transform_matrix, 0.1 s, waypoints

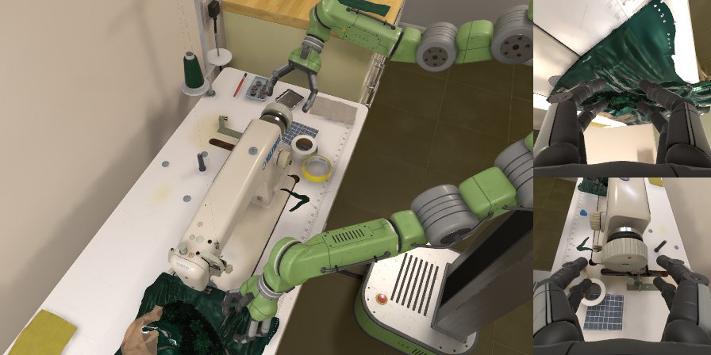R 646 22 210, 8 75 -66, 98 7 20, 97, tips 18 -56 147, 18 57 147, -18 57 147, -18 -57 147. L 496 590 48, 31 42 -86, -81 59 0, 46, tips 18 31 147, 18 -31 147, -18 -31 147, -18 31 147. Camera 324 780 963, 27 -52 -81, -89 -46 0
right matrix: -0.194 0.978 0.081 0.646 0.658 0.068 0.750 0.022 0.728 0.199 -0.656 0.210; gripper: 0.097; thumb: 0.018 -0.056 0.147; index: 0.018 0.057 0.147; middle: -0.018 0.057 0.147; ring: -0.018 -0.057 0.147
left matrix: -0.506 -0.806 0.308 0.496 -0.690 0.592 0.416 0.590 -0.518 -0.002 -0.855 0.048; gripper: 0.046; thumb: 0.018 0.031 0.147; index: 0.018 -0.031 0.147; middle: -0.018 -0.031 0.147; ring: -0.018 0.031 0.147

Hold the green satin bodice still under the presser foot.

right matrix: -0.193 0.978 0.081 0.648 0.658 0.068 0.750 0.027 0.728 0.198 -0.656 0.205; gripper: 0.077; thumb: 0.018 -0.050 0.148; index: 0.018 0.048 0.148; middle: -0.018 0.048 0.148; ring: -0.018 -0.047 0.148
left matrix: -0.506 -0.805 0.308 0.507 -0.689 0.593 0.416 0.592 -0.518 -0.002 -0.855 0.044; ring: -0.018 0.030 0.147
